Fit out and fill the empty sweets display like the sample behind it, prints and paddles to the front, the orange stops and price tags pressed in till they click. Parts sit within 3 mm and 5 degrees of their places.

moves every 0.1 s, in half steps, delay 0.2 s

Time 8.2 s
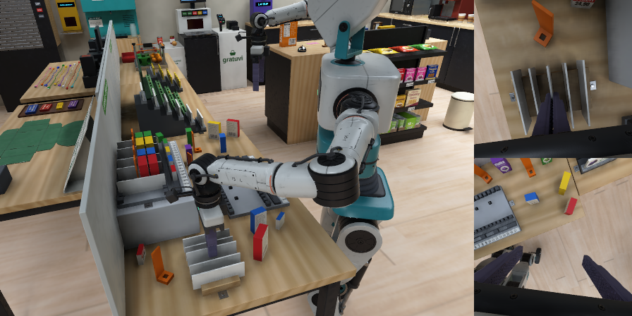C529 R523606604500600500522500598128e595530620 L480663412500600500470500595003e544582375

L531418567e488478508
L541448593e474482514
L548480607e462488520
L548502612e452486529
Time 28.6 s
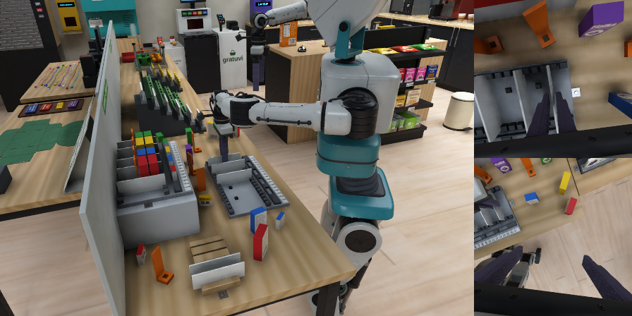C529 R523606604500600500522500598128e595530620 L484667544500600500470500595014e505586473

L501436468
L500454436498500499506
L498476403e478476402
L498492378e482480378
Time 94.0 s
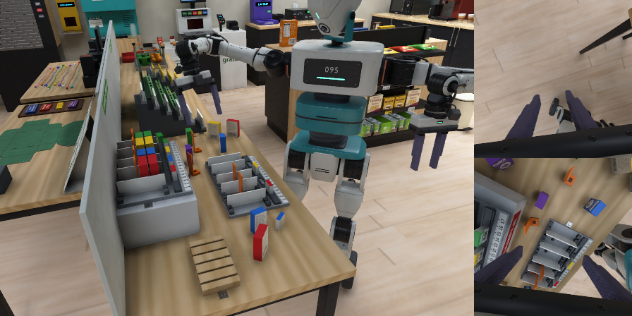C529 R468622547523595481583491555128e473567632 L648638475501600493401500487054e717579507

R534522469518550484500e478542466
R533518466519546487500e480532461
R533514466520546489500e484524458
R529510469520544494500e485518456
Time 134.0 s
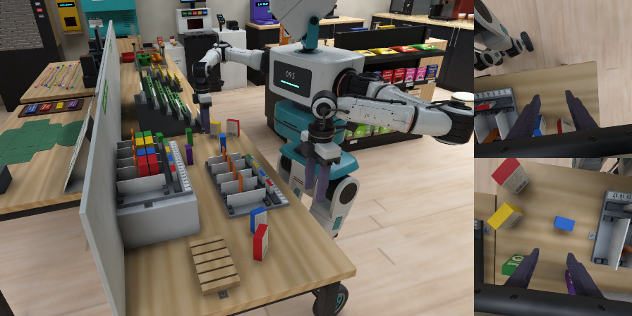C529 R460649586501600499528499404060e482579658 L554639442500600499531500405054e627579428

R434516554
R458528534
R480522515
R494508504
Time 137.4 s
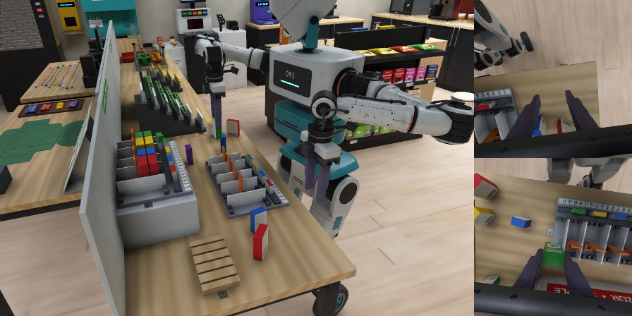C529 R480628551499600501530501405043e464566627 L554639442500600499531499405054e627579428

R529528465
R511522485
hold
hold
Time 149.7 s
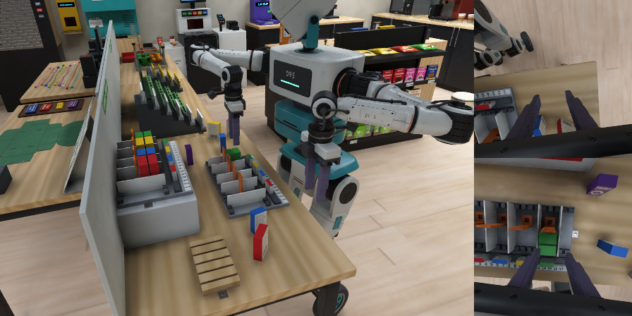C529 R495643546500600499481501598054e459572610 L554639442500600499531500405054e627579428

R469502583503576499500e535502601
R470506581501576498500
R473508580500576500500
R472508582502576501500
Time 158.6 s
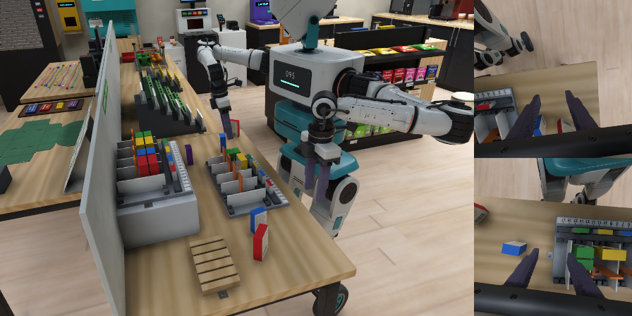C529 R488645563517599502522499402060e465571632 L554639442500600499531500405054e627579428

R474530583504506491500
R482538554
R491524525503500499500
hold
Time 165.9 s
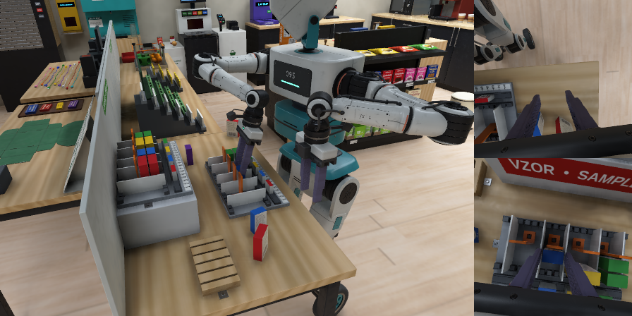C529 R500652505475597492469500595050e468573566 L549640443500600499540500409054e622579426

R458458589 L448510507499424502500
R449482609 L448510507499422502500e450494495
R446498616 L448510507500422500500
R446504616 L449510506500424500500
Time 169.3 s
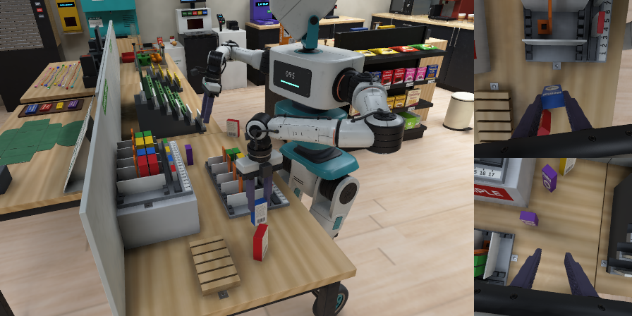C529 R461638586476597492469500595050e490580665 L515653451500600500591500542043e585581424

L522470582500576500500e475484506
L516474586501576498500e460488511
L503472587501576498500e444482517
L492472586501576498500
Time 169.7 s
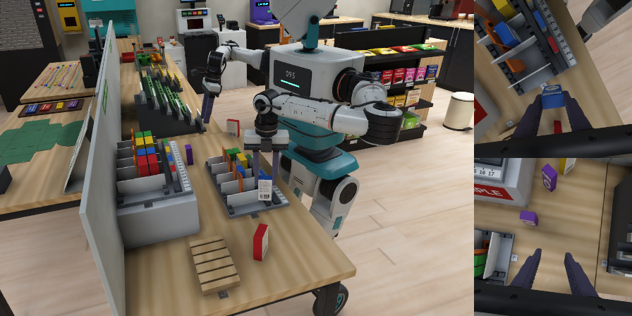C529 R462638586476597492469500595050e490580665 L521643468499600500599500486043e582577425

L478472582501574498500
L467474579502574501500
L458476580502572501500
L452480582500568500500
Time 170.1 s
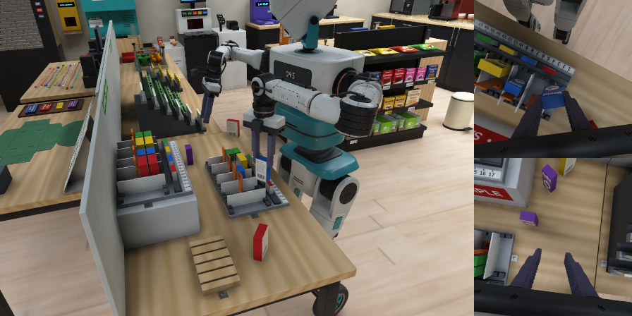C529 R461638586475597492469500595050e490580665 L519637487500600499575499434043e567573430

L455494572500550500500
L470516548502526501500e458504534
L485524524502510501500
L494514508
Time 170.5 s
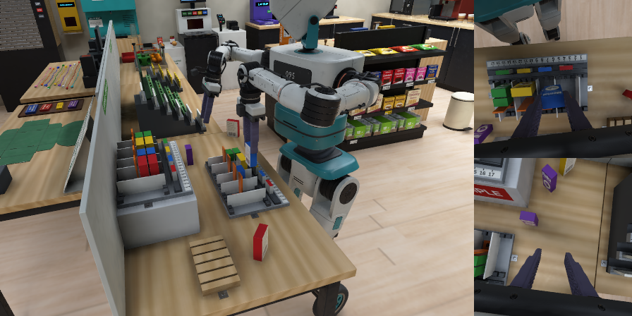C529 R461638586476597492469500595050e490580665 L509633504501600499535499406043e549572442

hold
hold
hold
L501516498
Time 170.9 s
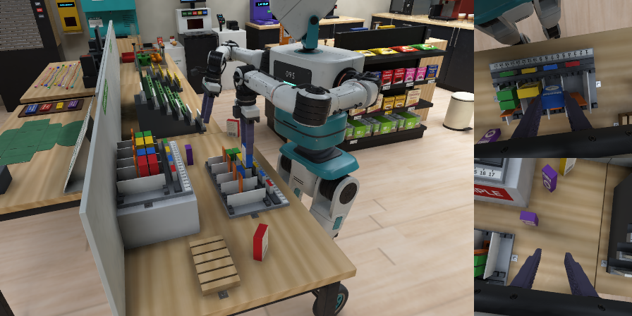C529 R461638586476597492469500595050e490580665 L507636508500600500530500405043e547573444

L501538498
L501558498
L501568498
L501568498
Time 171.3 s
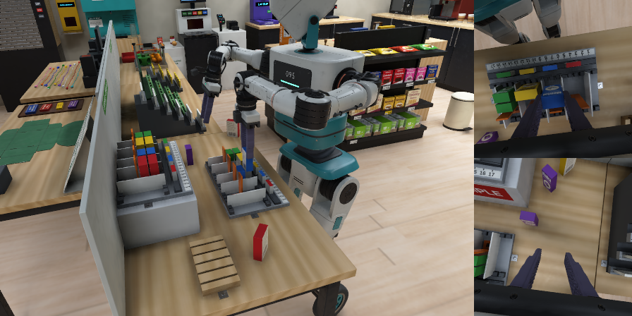C529 R462638586476597492469500595050e490580665 L507642507500600500530500405043e547575444

L500560500
L500544500
L500528500
L500514500
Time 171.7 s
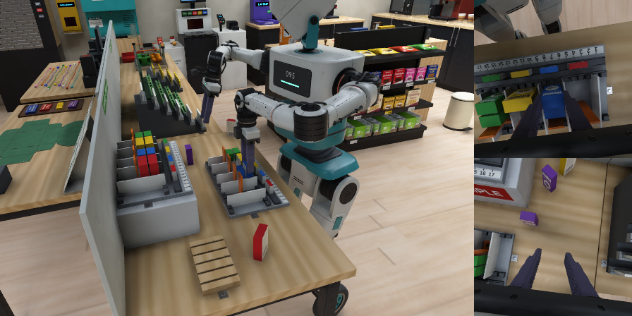C529 R461638586476597492469500595050e490580665 L508656507500600500531500405043e547583443

hold
hold
L500500500
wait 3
L500500500500500500507
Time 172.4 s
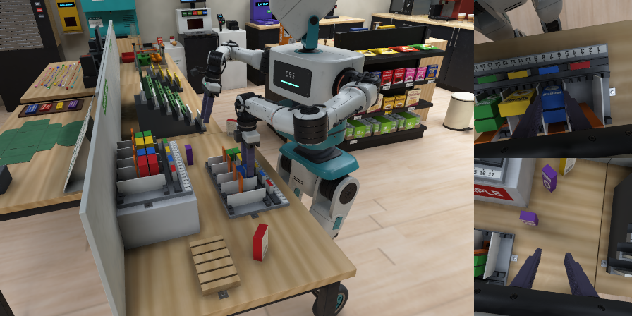C529 R462638586476597492469500595050e490580665 L508658507500600500531500405043e547585443

hold
hold
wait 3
L500486500
L500454500
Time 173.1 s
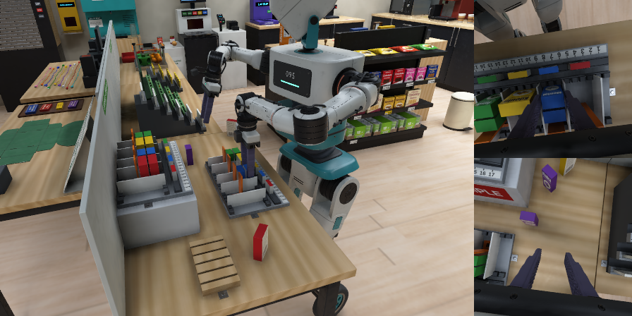C529 R461638586476597492469500595050e490580665 L508658507500600500531500405050e547585443

L499432493500498500500
L502436472500490500500
L504456447500476500526
L506478424500452500500
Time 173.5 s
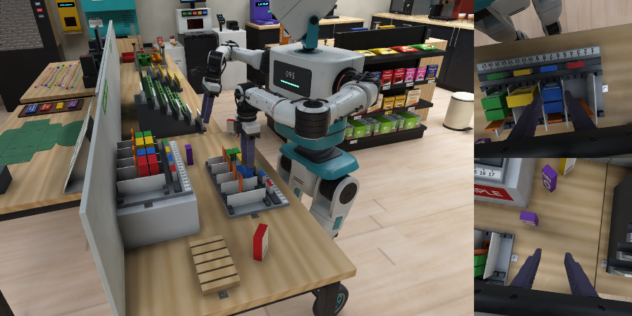C529 R461638586476597492469500595050e490580665 L507648506500600500532500405050e547581443

L507494411500434500500
L508502414500426500500e561498462
L507502420500424500500e555492470
L506502424498424499500
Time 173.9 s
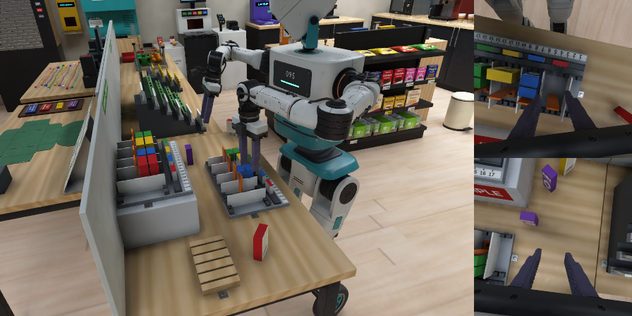C529 R462638586476597492469500595050e490580665 L509644489500600500567500425061e558579435

L506502424498424499500
L506504424500424500500
L506504424500424500500
L506502424500424500500
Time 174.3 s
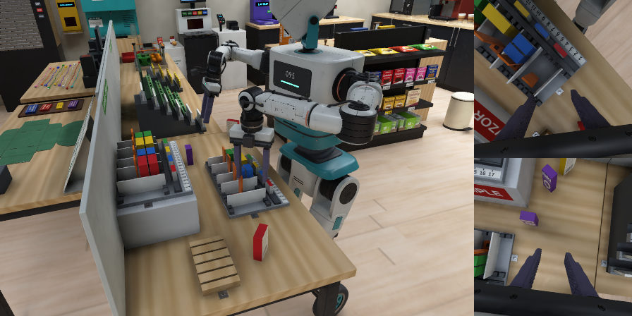C529 R461638586476597492469500595050e490580665 L510644472500600500597500475076e570578428

L506502424500424500500
L506504424498424499500e535494491
L506504424498424499500
L506502424500424500500
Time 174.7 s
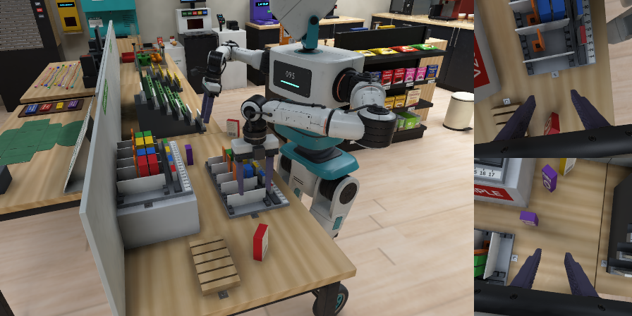C529 R462638586476597492469500595050e490580665 L512645455500600500594500534076e580579425

L506502419500424500500
L507506411500424500500
L508514414498436499500
L505530430498458499500
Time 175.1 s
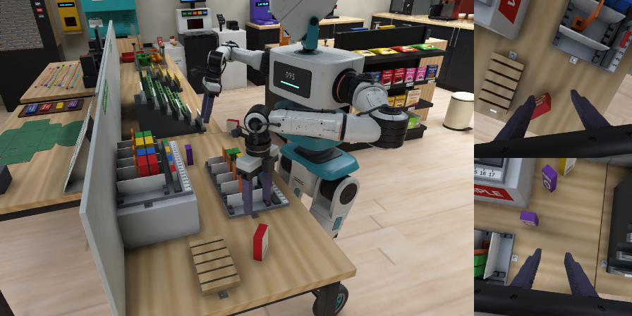C529 R462638586476597492469500595050e490581665 L513645437500600501559500581076e586579424

L504534451500480500500
L502520477499494502500e503500499
hold
hold
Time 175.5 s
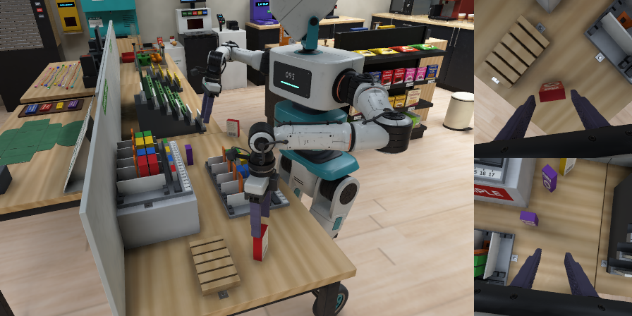C529 R461638586476597492469500595050e490581665 L514651423500600501534499594076e589582423

hold
L499524502
L500544504
L501544503
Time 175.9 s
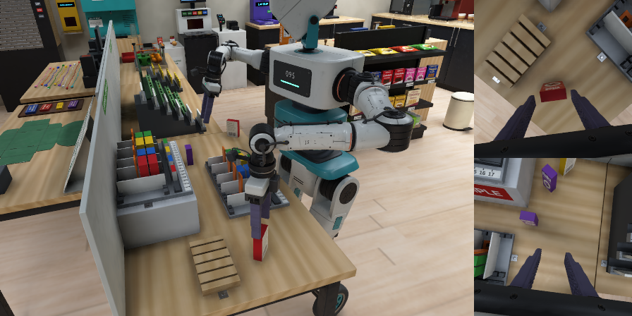C529 R462638586476597492469500595050e490580665 L514652423499600500535500594076e589581423

L500534500498500499481
L498520499
hold
hold
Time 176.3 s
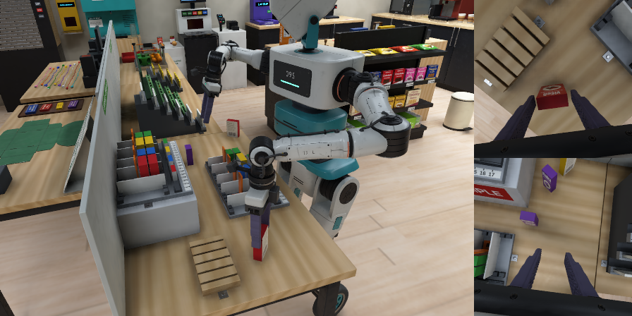C529 R462638586476597492469500595050e490580665 L514661424500600500535500594076e589584423

hold
hold
L499492502500502500497
L499464506500508500500
L499434513500518500500
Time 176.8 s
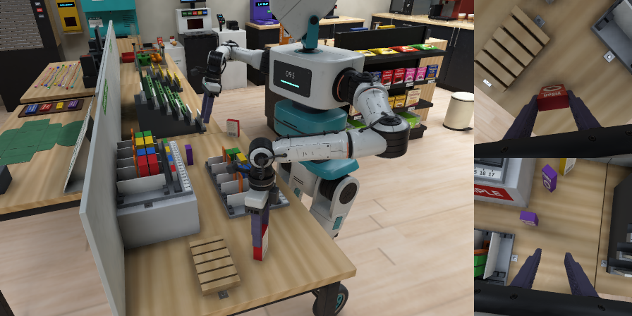C529 R461638586476597492469500595050e490580665 L514661423500600499535501594059e589585423

L496424529500544500500
L494428548501566498500e490470502
L492442556501576498500e483472503
L493456558500578500500e483482503
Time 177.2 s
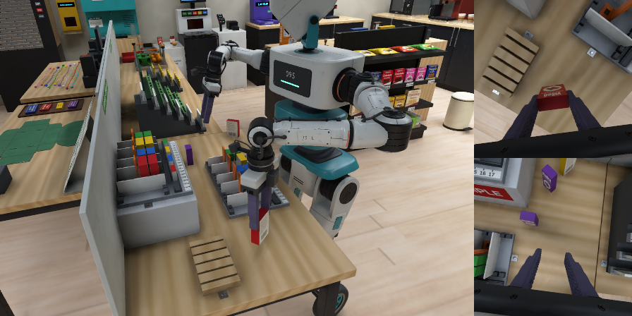C529 R462638586476597492469500595050e490580665 L513647428500600499557501582059e589581423

L492466562502578501500e480486504
L491472564501578498500
L490476566500576500500
L490478566500576500500
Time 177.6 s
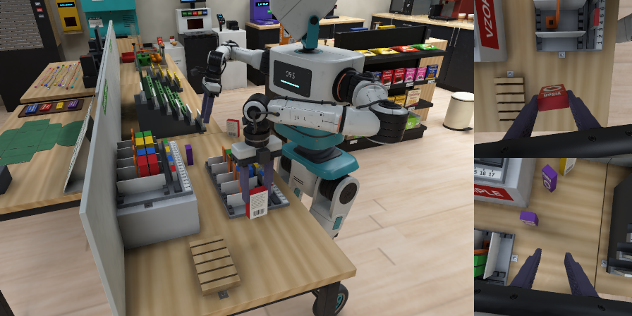C529 R462638586476597492469500595050e490580665 L512638441500600500593500536059e585576424

L492480567500578500500
L491480568503578499500
L491480568503578499500e464488512
L491482568500578500500e463484514
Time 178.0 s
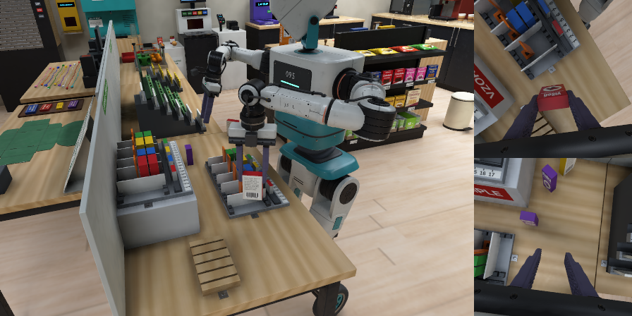C529 R462638586476597492469500595050e490580665 L510633456500600499597500476059e579575426

L491482568500576500500
L490480570500576500500
L488482576502574501500
L490488581502566501500
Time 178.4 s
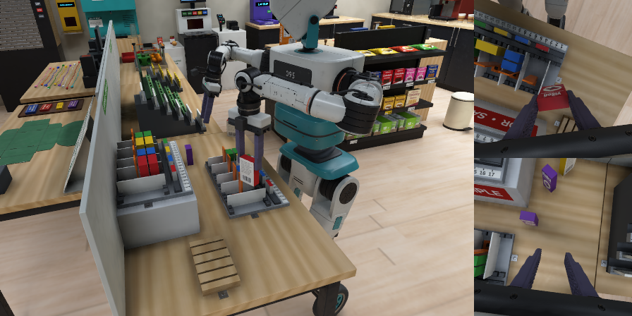C529 R462638586476597492469500595050e490580665 L508629472500600500567500426059e570572429

L492508567500542500500
L494524543500518500500
L498520519503506499500e490500507
L500508504e499496502
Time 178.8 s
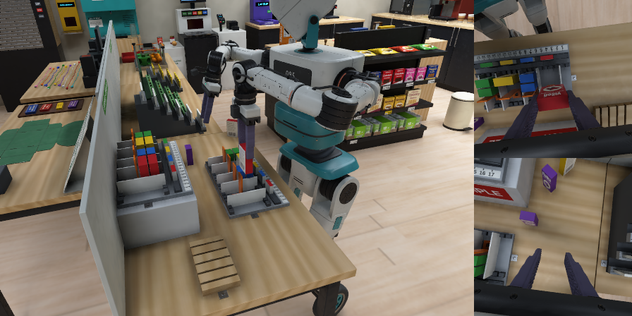C529 R461638586476597492469500595050e490580665 L506628487500600499532499405059e559572435

hold
hold
L501516498
L503536499499500502500
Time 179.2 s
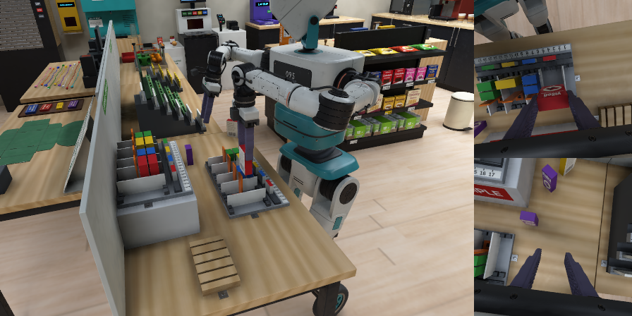C529 R462638586476597492469500595050e490580665 L506630489500600500530500405059e558572435

L502554501
L500566500
L500572500
L500570500
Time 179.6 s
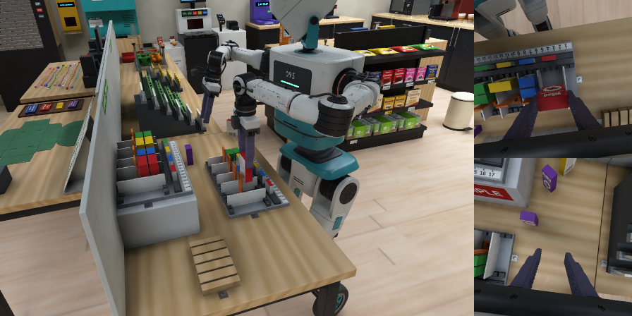C529 R462638586476597492469500595050e490580665 L506639489500600500530500405059e558576435

L500558500
L500544500
L500532500
L500522500
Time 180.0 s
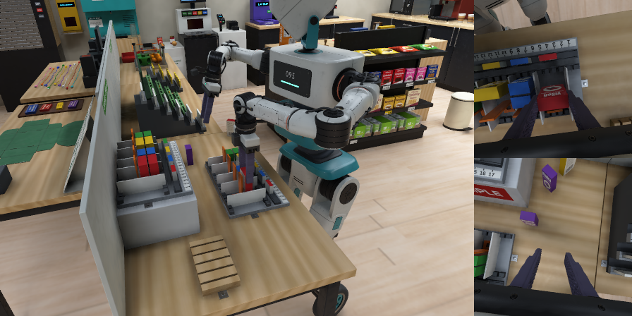C529 R461638586476597492469500595050e490580665 L506654489500600500530500405059e558584435

L500510500
L500502500
hold
hold
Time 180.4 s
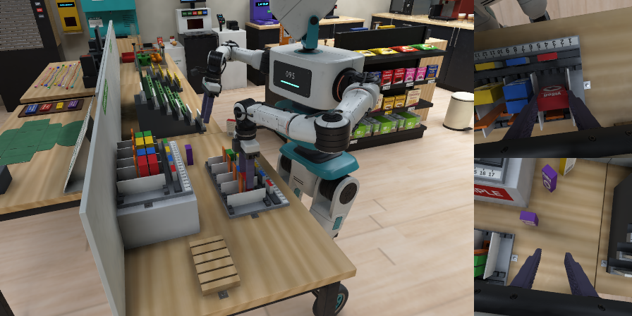C529 R462638586476597492469500595050e490580665 L506658489499600500530500405059e558587435

L500500500498500499508
hold
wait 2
R482502496501504498526 L500482500
R448506488501514494500 L500452500e502468496
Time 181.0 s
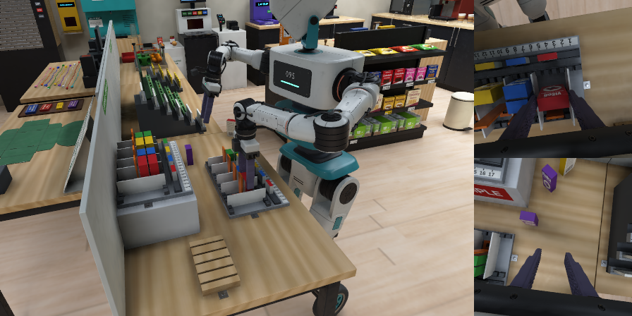C529 R461638586476597492469500595050e490580665 L506658489500600499530499405067e558586435

R426508484500532489500 L505436494
R420508484503552484500 L517440481
R427506482501564478500 L539456463
R435506484499566478500 L562472440
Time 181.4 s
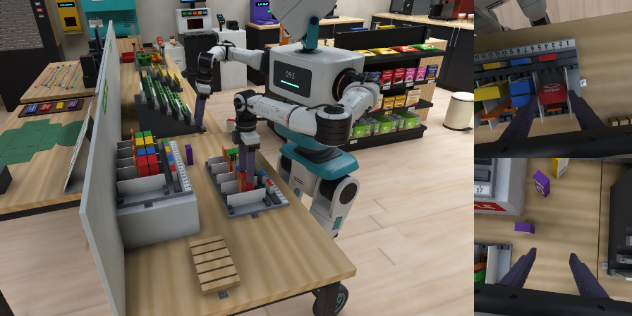C529 R452639584480598495482501598076e484579660 L506649488500600499530499405067e559581434

R438506483496568479500 L578484425
R438506481492568479500e469490453 L582490421
R437506480489568480500 L582494421501500498500
R434504481486568483500 L581494422
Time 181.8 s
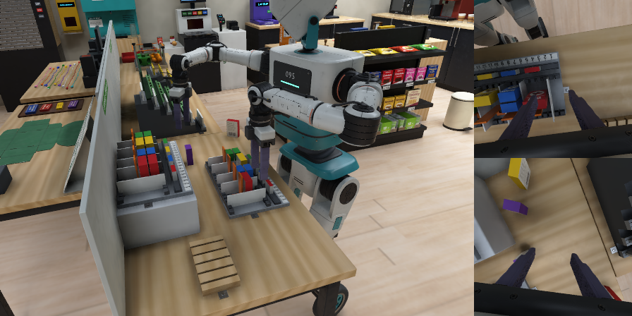C529 R437641580497600501532500595076e472577647 L519642476499600499531500405067e575579427

R433506479483568484500 L581494422e622494496
R432504476482568487500 L582492421
R432504476481568489500 L579492422
R429504477479568493500 L578494425
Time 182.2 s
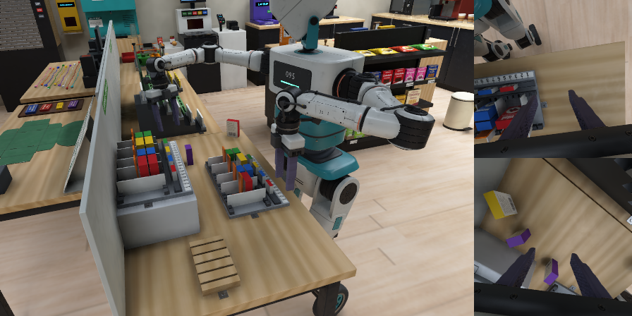C529 R422642575511599489575500566076e467577638 L537640458499600500530500405067e603579423

R427504478477566496500 L559496443
R423504476477566498500 L527498475
R417506476476568500500
R410510475477566503500e498508495 L498500499
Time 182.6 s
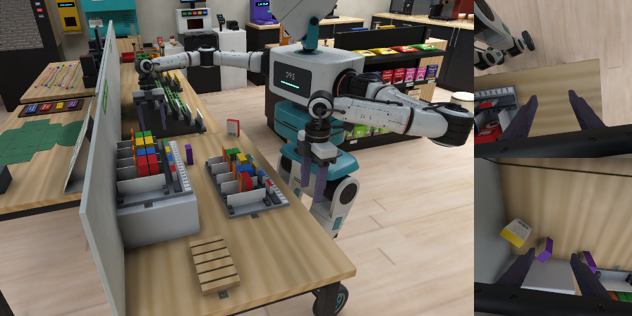C529 R407643570507595468598500519076e465580633 L553639443499600500530500405067e626580427

R418518478482554505500
R437534485489534506500
R460534491494516504500
R482516496
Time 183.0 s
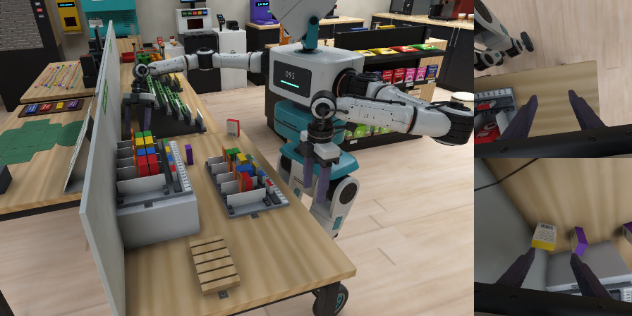C529 R388645565488588454596499472076e463582630 L553638442500600500530500405067e627580427

hold
hold
hold
R500524500501498503500
